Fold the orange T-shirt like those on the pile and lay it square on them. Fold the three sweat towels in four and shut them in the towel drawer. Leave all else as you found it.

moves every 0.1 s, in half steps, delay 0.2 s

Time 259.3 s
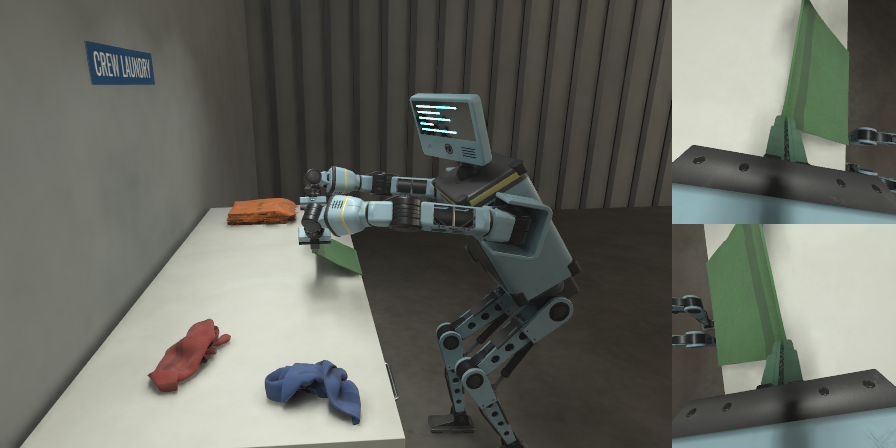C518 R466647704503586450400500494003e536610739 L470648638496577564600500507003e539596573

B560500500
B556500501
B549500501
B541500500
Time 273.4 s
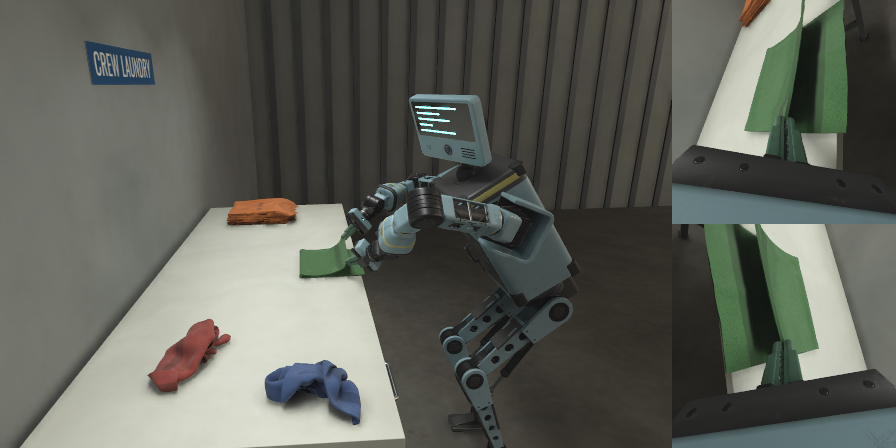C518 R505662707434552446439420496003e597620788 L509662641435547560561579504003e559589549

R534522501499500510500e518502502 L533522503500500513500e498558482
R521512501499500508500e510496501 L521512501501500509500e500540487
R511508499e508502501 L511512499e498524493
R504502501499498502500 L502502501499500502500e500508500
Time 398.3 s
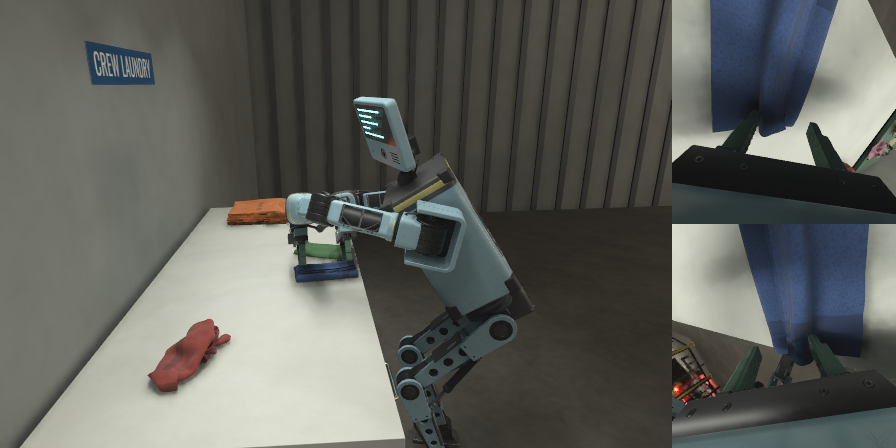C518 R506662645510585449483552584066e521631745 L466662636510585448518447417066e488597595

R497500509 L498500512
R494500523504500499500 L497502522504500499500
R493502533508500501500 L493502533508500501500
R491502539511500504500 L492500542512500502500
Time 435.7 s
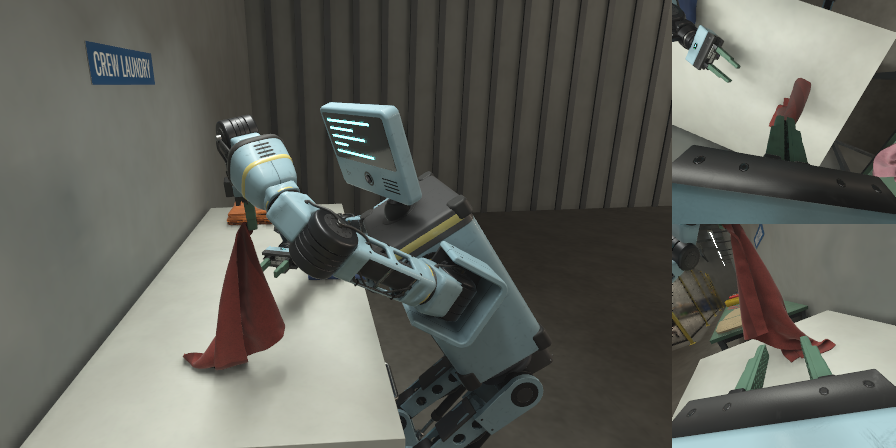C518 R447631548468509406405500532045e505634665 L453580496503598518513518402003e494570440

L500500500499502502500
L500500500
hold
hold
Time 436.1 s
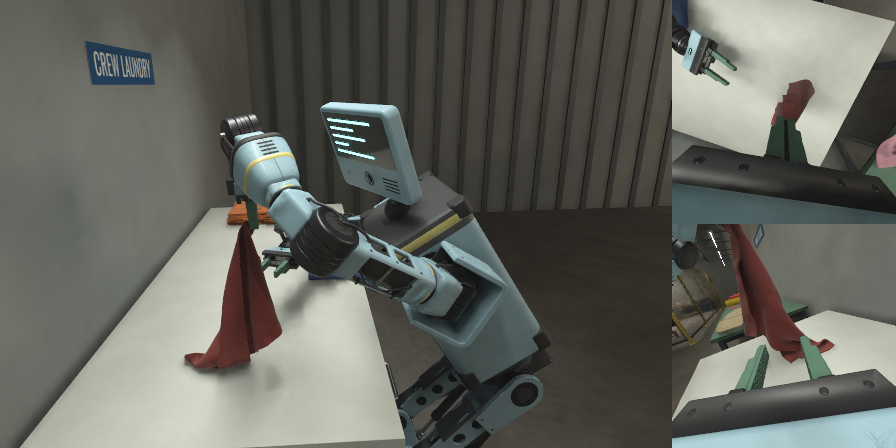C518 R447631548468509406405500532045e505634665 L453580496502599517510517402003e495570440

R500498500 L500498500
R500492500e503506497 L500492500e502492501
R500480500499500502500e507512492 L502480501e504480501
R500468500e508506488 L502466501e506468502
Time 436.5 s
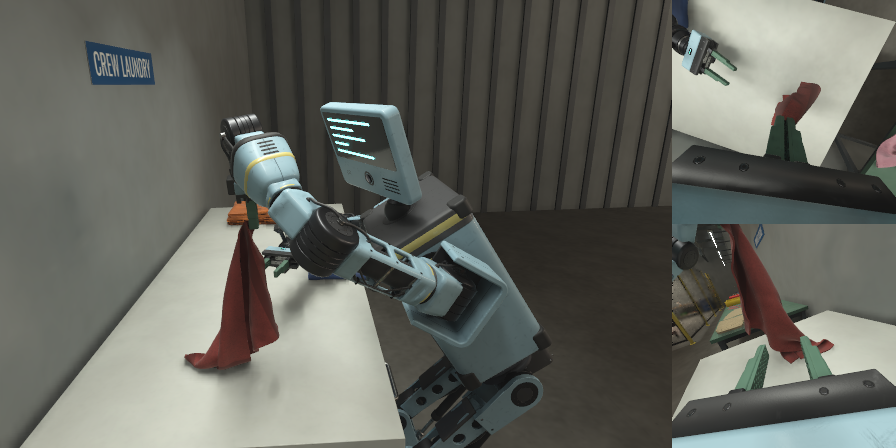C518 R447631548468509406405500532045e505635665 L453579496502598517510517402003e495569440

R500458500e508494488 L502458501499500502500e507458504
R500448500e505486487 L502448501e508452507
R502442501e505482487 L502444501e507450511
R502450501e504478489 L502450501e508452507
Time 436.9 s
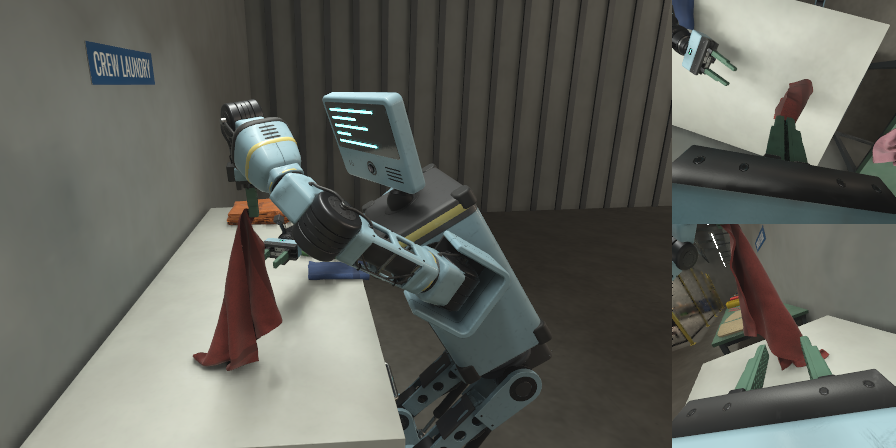C518 R447621548468508406405499532045e507634662 L453569496501599517510517402003e496560441

R500456500499500502500e506476489 L501456498e507456504
R501458498e506474489 L501458498499502502500e508458503
R500456500e506472489 L502456501e507456504
R500456500e506472489 L502456501e509456505
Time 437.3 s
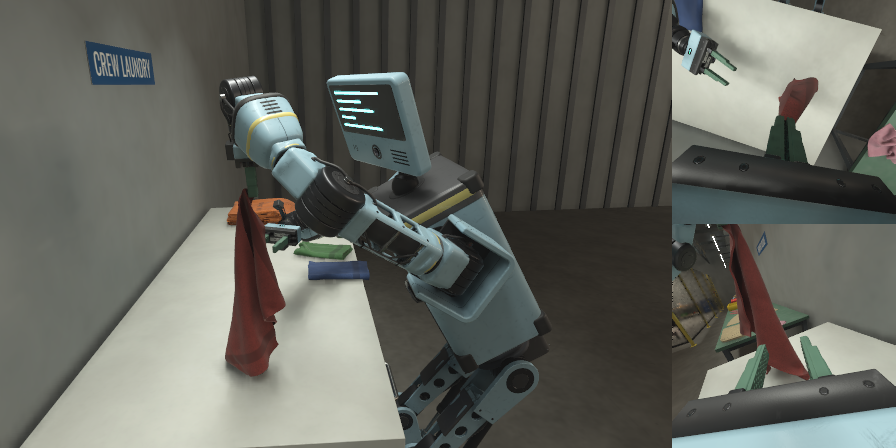C518 R447610548468508405405499532045e508629660 L454558496501599517509517402003e498549443

R500456500e506470489 L502456501e508456507
R500456500e508470488 L500458500e508458507
R500460500e511470487 L500458500e509458505
R500456500499500502500e511468485 L502454501e511454506
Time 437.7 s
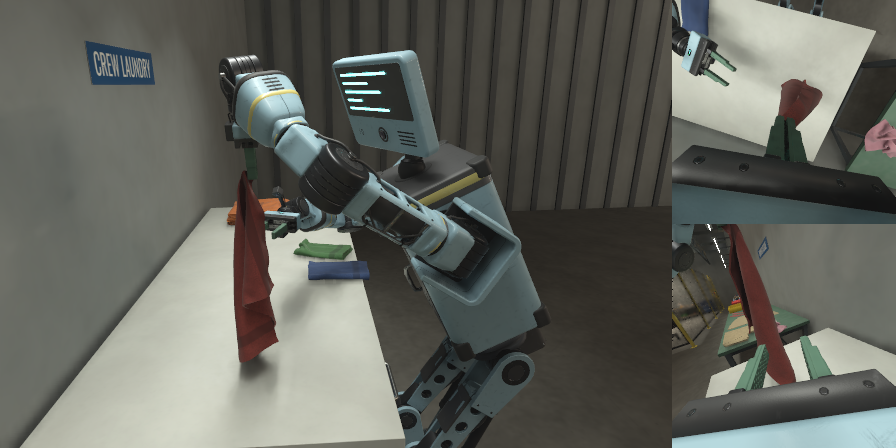C518 R447600548468508405405499532045e509622657 L454549496500599517509517402003e500540444

R500456500e512468483 L502456501e514454509
R500462500e515470482 L500462500e514456509
R500468500e517474481 L496468499e514460509
R498476499501502498500e520480477 L494476498e515464511
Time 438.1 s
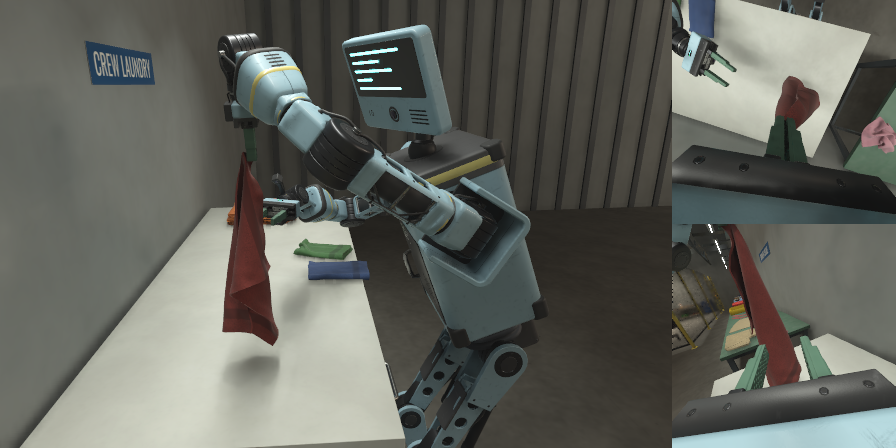C518 R447591549469507405405498531045e512615654 L455539496500599517509517402003e502529446

R498490499501502496500e518490477 L494490500501500498500e511474510
R498504499501500496500e513504481 L494502500
Re503510491 L494508500
R498500499
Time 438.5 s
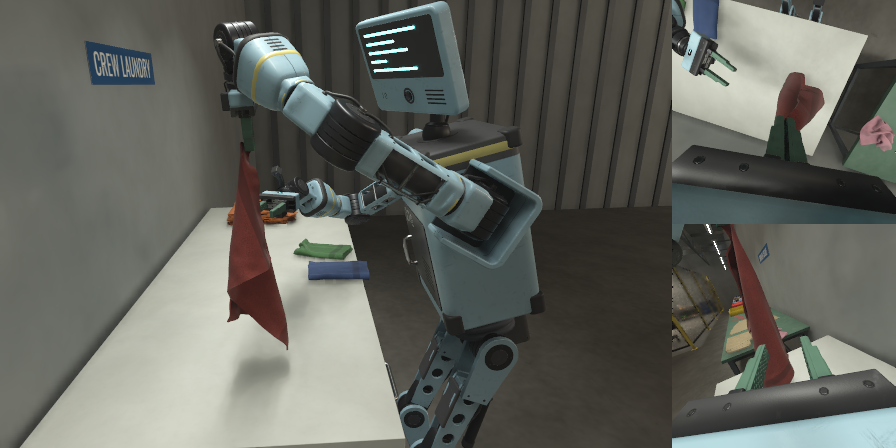C518 R447588548468509406405500532045e516613649 L453536496501598517509517402003e505524448

L502492501500500500500
hold
hold
hold
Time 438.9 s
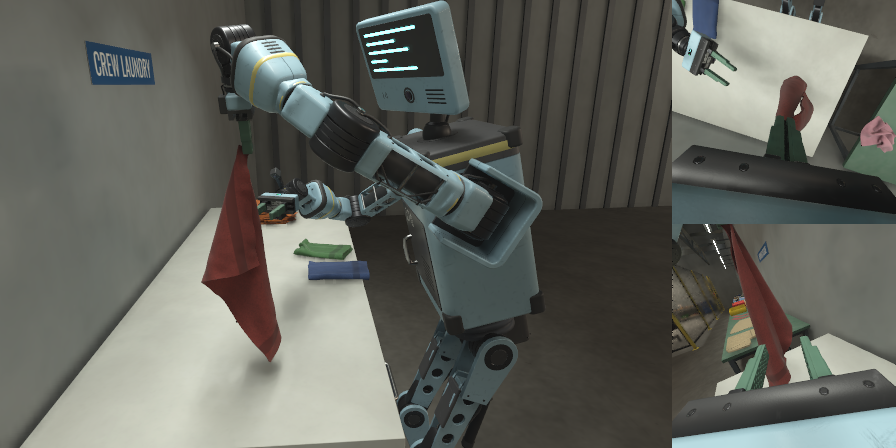C518 R447589548468509406405500532045e516614649 L453537496502598517510517402003e504524448

hold
hold
hold
hold
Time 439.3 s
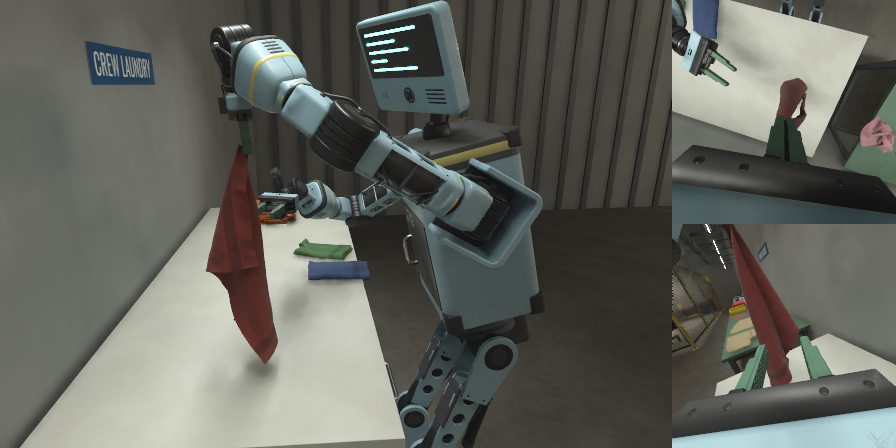C518 R447589548468509406405500532045e516614649 L453537496502598517510517402003e504524448

hold
hold
hold
hold
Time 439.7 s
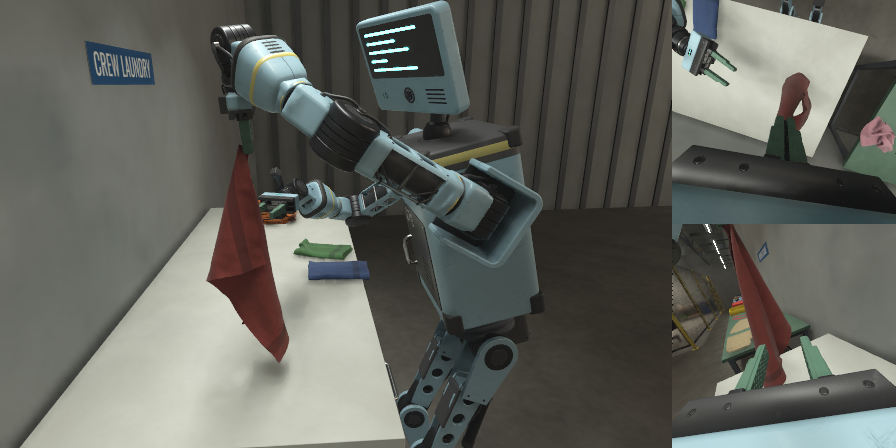C518 R447589548468509406405500532045e516614649 L453537496502598517510517402003e504524448

hold
hold
hold
hold
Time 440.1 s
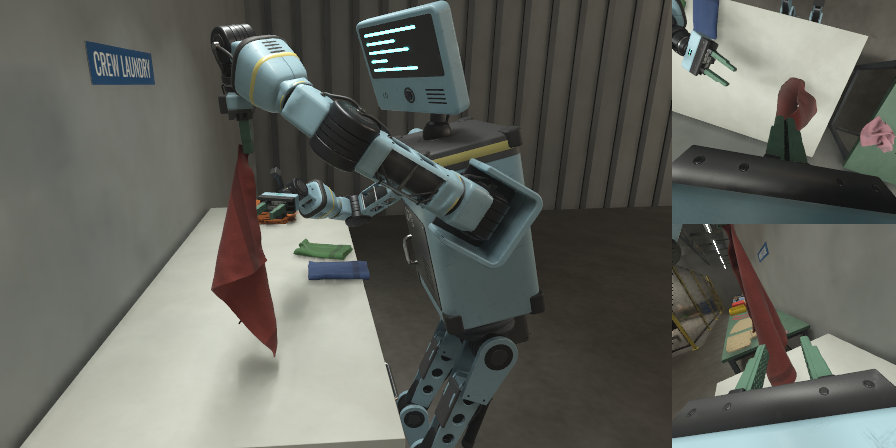C518 R447589548468509406405500532045e516614649 L453537496502598517510517402003e504524448

hold
hold
hold
hold
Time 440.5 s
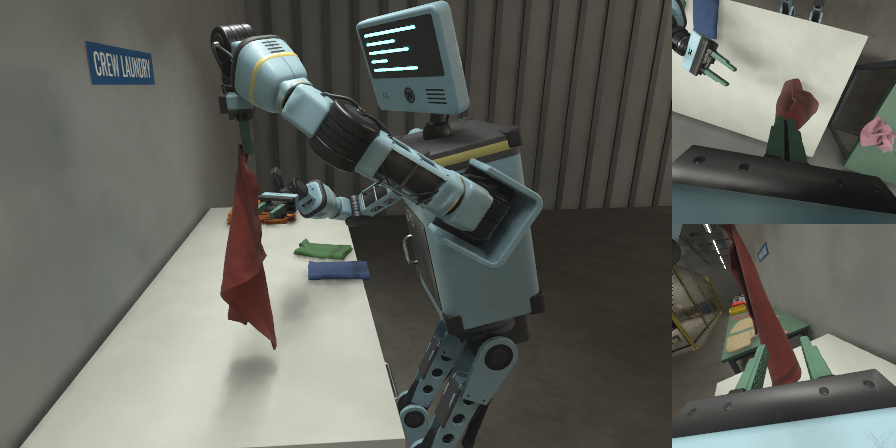C518 R447588548468509406405500532045e516614649 L453537496502598517510517402003e504524448

hold
hold
hold
hold
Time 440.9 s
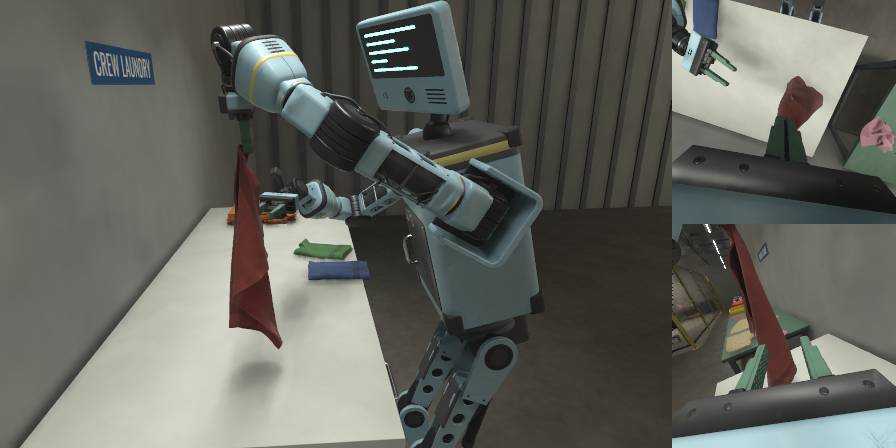C518 R447588548468509406405500532045e516614649 L453537496502598517510517402003e504524448

hold
hold
hold
hold
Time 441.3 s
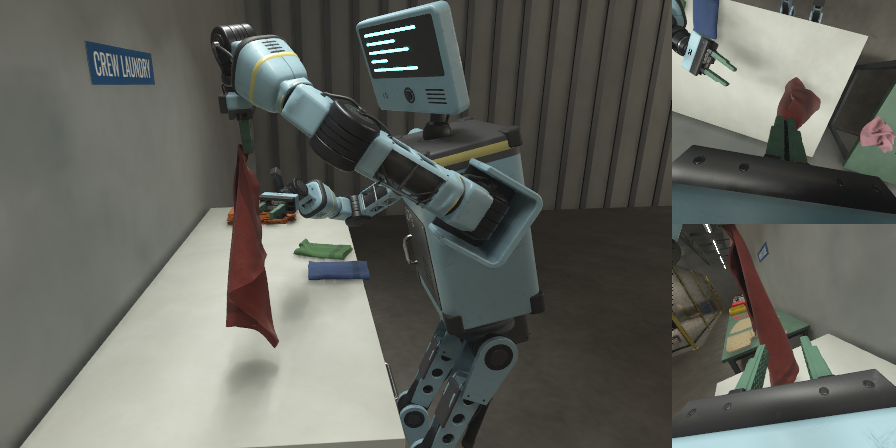C518 R447588548468509406405500532045e516614649 L453537496502598517510517402003e504524448

hold
hold
hold
hold
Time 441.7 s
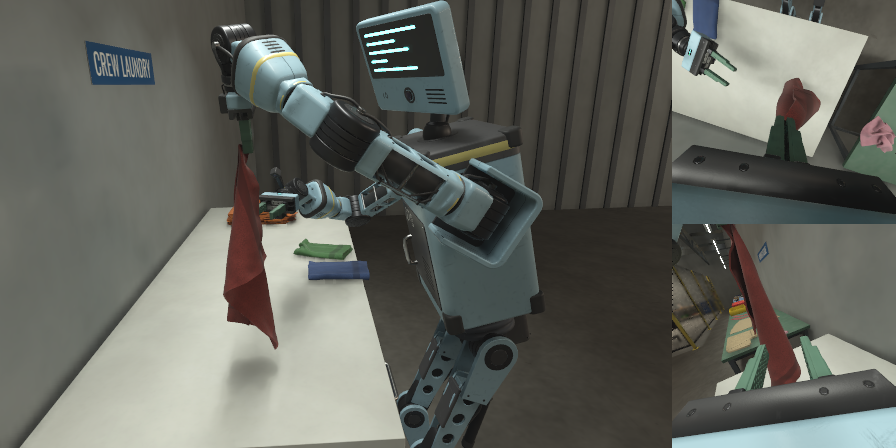C518 R447588548468509406405500532045e516614649 L453537496502598517510517402003e504524448

hold
hold
hold
hold
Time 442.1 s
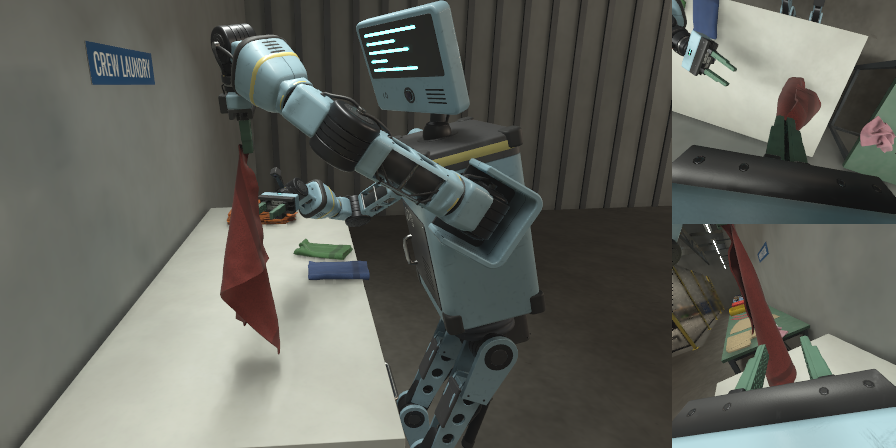C518 R447588548468509406405500532045e516614649 L453537496502598517510517402003e504524448

hold
hold
hold
hold
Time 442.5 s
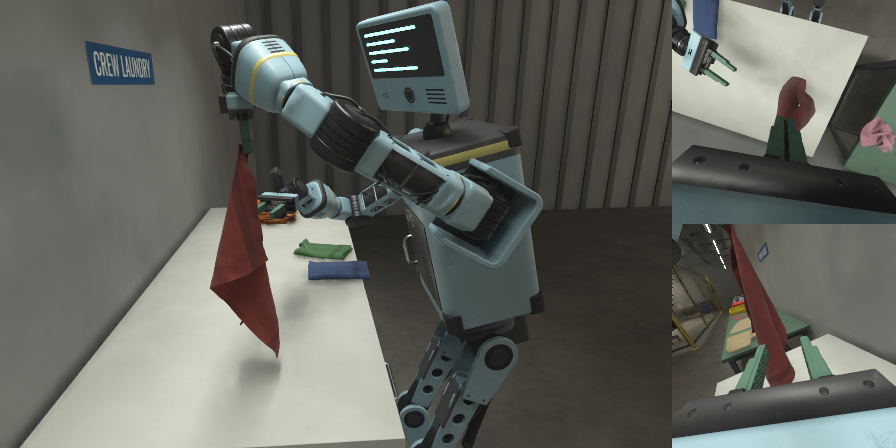C518 R447588548468509406405500532045e516614649 L453537496502598517510517402003e504524448

hold
hold
hold
hold
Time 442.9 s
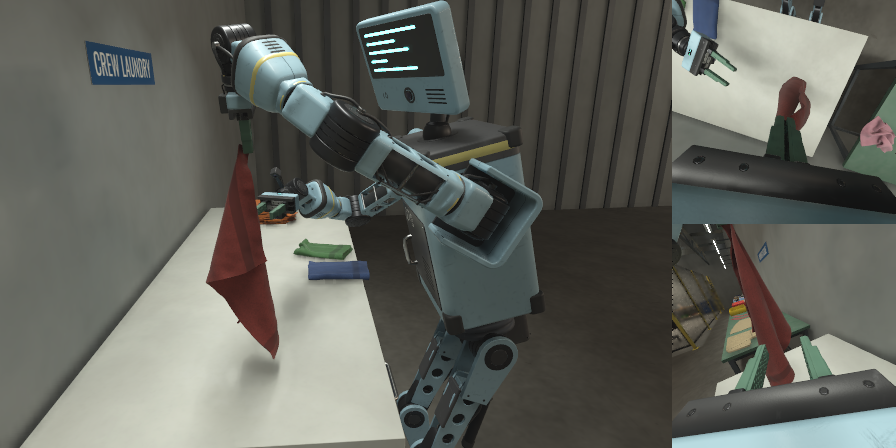C518 R447588548468509406405500532045e516614649 L453537496502598517510517402003e504524448

hold
hold
hold
hold
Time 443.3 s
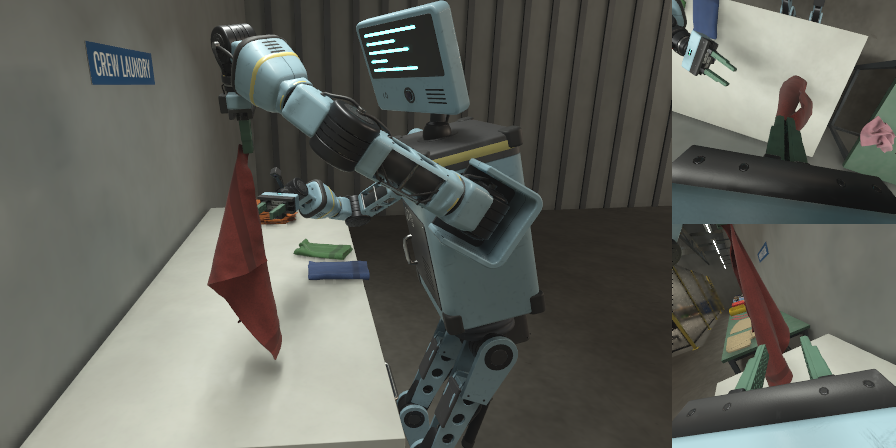C518 R447588548468509406405500532045e516614649 L453537496502598517510517402003e504524448

hold
hold
hold
hold
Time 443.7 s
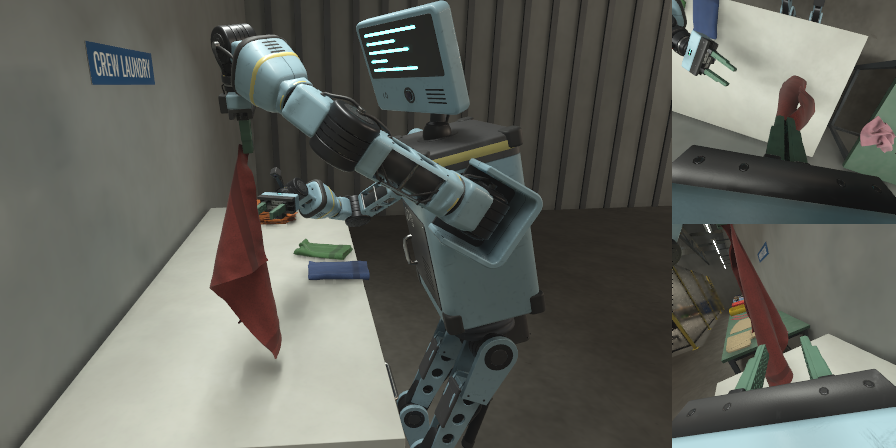C518 R447588548468509406405500532045e516614649 L453537496502598517510517402003e504524448

hold
hold
hold
hold
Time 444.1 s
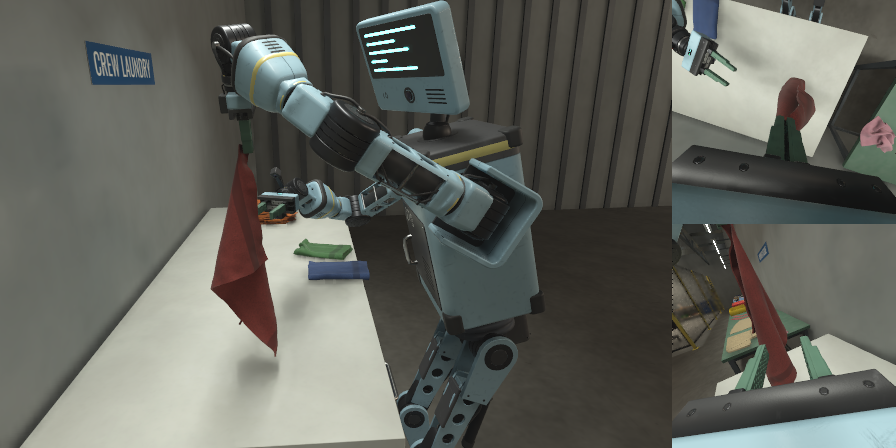C518 R447588548468509406405500532045e516614649 L453537496502598517510517402003e504524448

hold
hold
hold
hold
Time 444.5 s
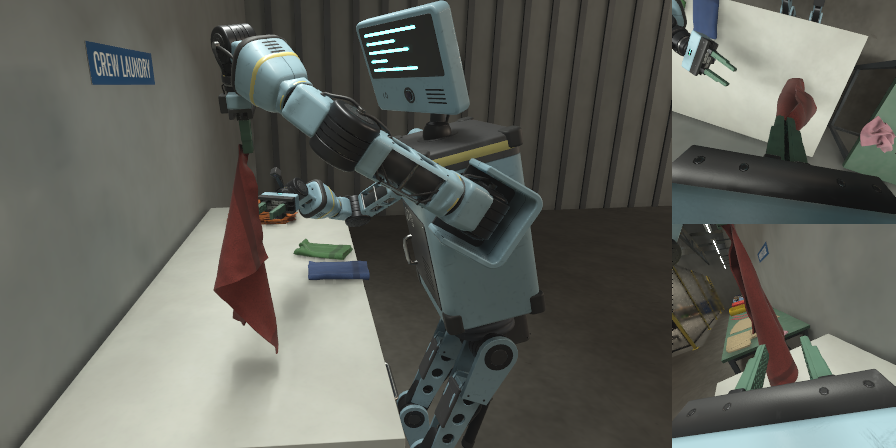C518 R447588548468509406405500532045e516614649 L453537496502598517510517402003e504524448

hold
hold
hold
hold
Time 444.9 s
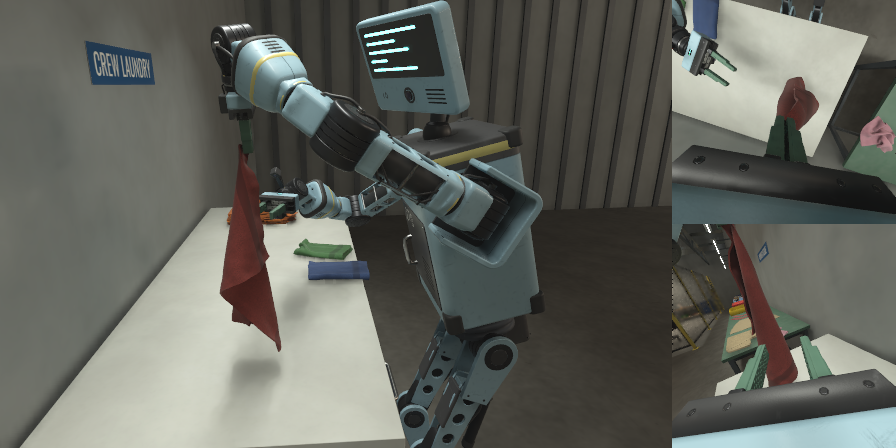C518 R447588548468509406405500532045e516614649 L453537496502598517510517402003e504524448

hold
hold
hold
hold
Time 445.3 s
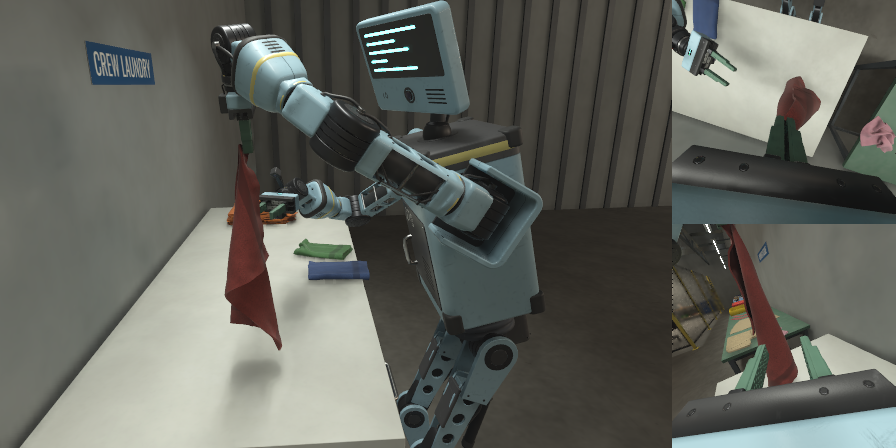C518 R447588548468509406405500532045e516614649 L453537496502598517510517402003e504524448

hold
hold
hold
hold
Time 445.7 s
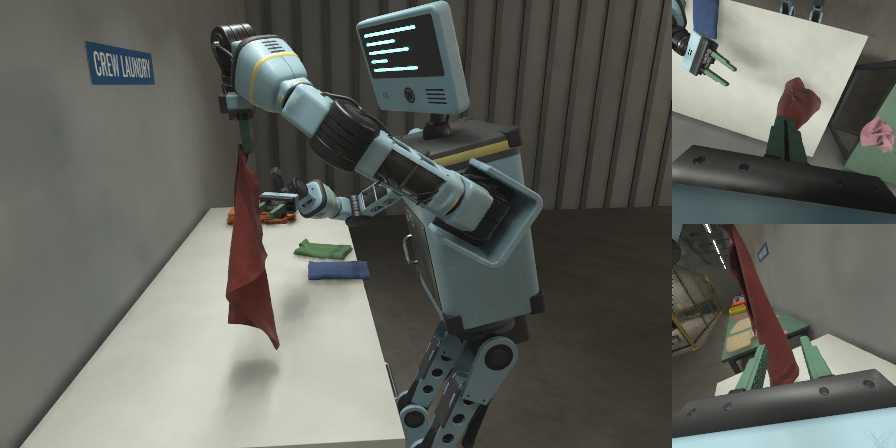C518 R447588548468509406405500532045e516614649 L453537496502598517510517402003e504524448

hold
hold
hold
hold
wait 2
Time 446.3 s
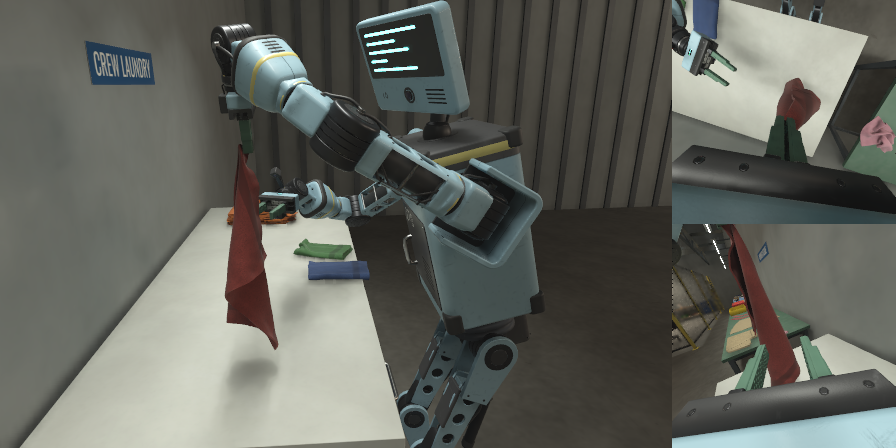C518 R447588548468509406405500532045e516614649 L453537496502598517510517402003e504524448

hold
hold
hold
hold
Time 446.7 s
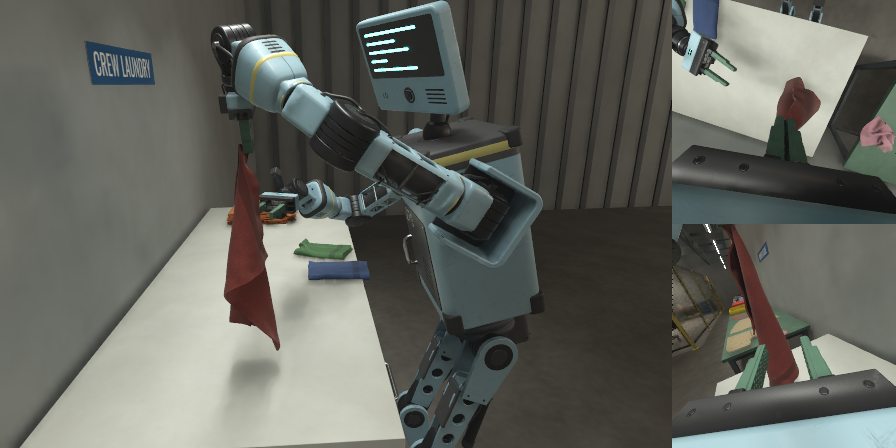C518 R447588548468509406405500532045e516614649 L453537496502598517510517402003e504524448

hold
hold
hold
hold
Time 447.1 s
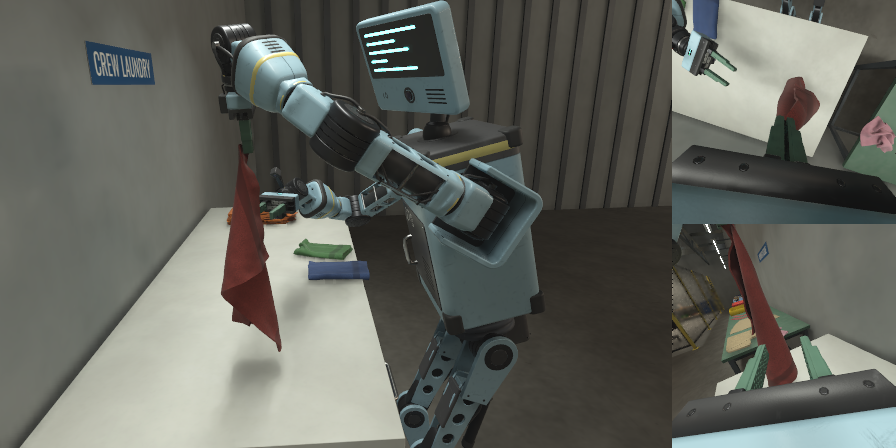C518 R447588548468509406405500532045e516614649 L453537496502598517510517402003e504524448

hold
hold
hold
hold
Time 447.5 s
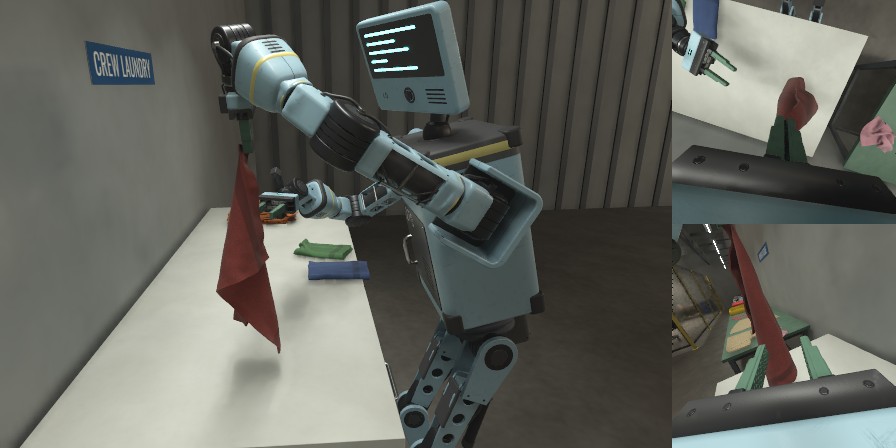C518 R447588548468509406405500532045e516614649 L453537496502598517510517402003e504524448

hold
hold
hold
hold
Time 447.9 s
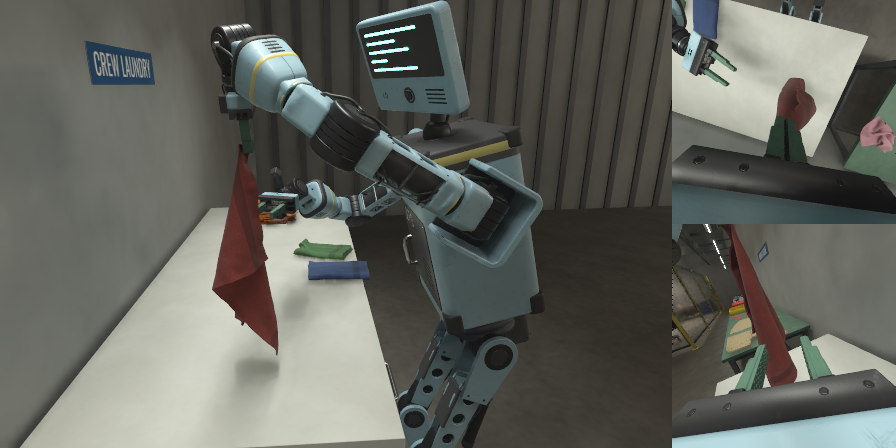C518 R447588548468509406405500532045e516614649 L453537496502598517510517402003e504524448

hold
hold
hold
hold
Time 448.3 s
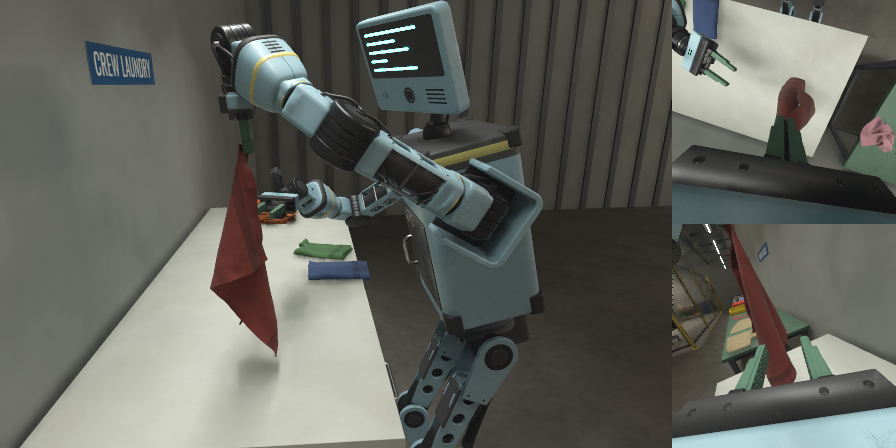C518 R447588548468509406405500532045e516614649 L453537496502598517510517402003e504524448

hold
hold
hold
hold
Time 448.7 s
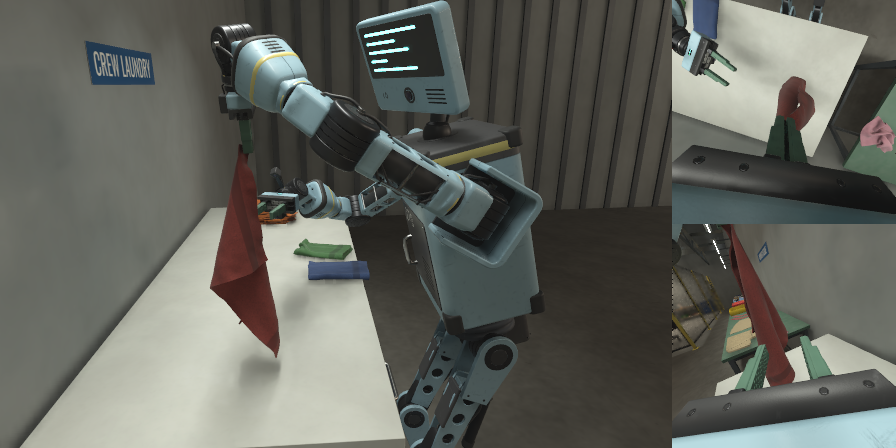C518 R447588548468509406405500532045e516614649 L453537496502598517510517402003e504524448

hold
hold
hold
hold
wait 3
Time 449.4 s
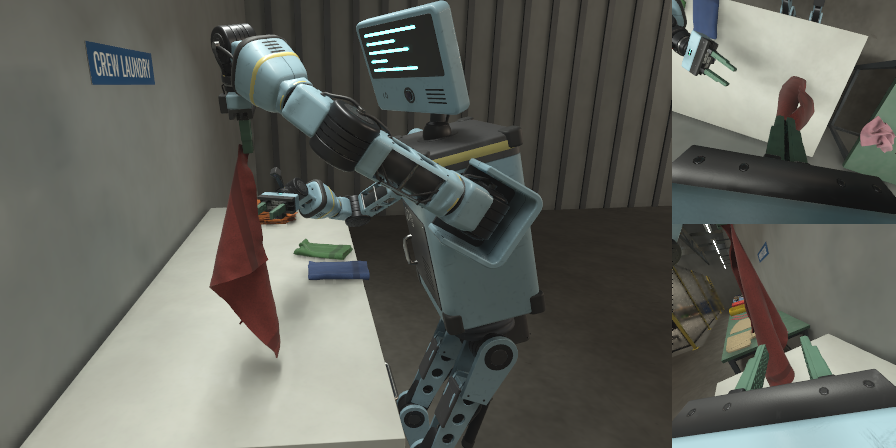C518 R447588548468509406405500532045e516614649 L453537496502598517510517402003e504524448

hold
hold
hold
hold
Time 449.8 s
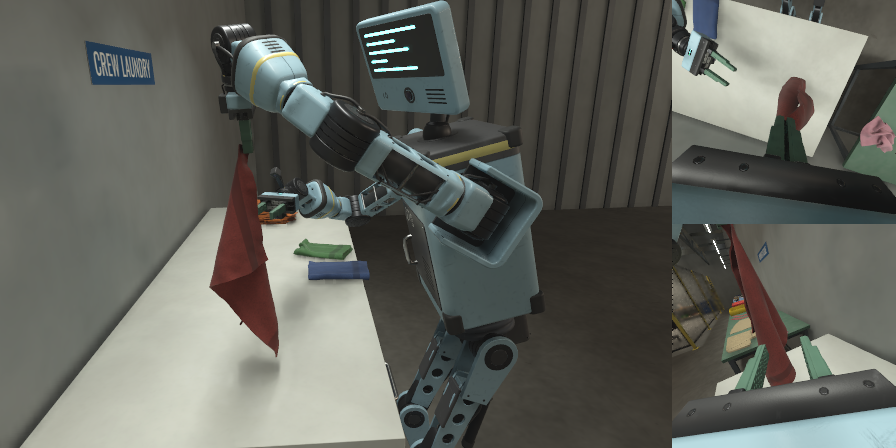C518 R447588548468509406405500532045e516614649 L453537496502598517510517402003e504524448

hold
hold
hold
hold
